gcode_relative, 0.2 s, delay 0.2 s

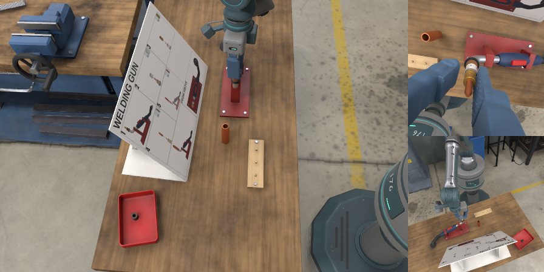R 643 -177 206, 0 0 -100, -3 -100 0, 23. Base. Camera 568 440 928, 14 -47 -87, -98 -19 -6

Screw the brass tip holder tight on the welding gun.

G91 G1 X3.8 Y0.3 Z0.9 A0.1 B0.0 C18.0 S23.1
